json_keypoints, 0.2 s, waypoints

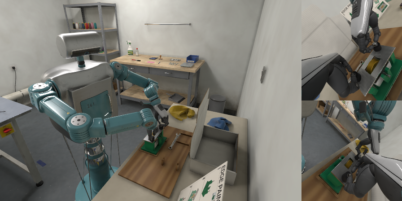R 484 75 115, 0 0 -100, -20 98 0, 7, tips 18 31 107, 18 62 108, 7 43 72. L 466 196 116, 0 -1 -100, -99 15 0, 6, tips 18 -32 107, 18 -62 107, 7 -43 73. Base. Camera 907 -539 721, -52 73 -45, 82 57 -2
{"right": {"points": [483.9, 74.7, 234.7, 486.7, 61.8, 114.6, 481.4, 87.9, 114.7], "thumb": [17.6, 31.2, 106.6], "index": [17.9, 62.5, 107.6], "middle": [6.5, 43.4, 71.9]}, "left": {"points": [466.0, 197.1, 236.1, 452.9, 198.1, 116.1, 478.7, 194.2, 116.1], "thumb": [17.8, -31.6, 106.5], "index": [17.8, -62.2, 107.5], "middle": [6.5, -43.1, 72.8]}, "base": [0.0, 0.0, 0.000]}

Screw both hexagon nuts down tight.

{"right": {"points": [482.3, 76.4, 234.9, 488.4, 65.9, 114.9, 476.4, 87.3, 114.9], "thumb": [17.6, 30.9, 105.8], "index": [18.9, 57.5, 107.6], "middle": [6.5, 43.2, 74.4]}, "left": {"points": [465.0, 197.4, 235.9, 455.1, 195.9, 116.0, 474.8, 199.1, 115.9], "thumb": [17.8, -36.0, 106.5], "index": [18.9, -57.2, 107.5], "middle": [6.5, -43.2, 74.1]}, "base": [-0.1, 0.1, 0.000]}
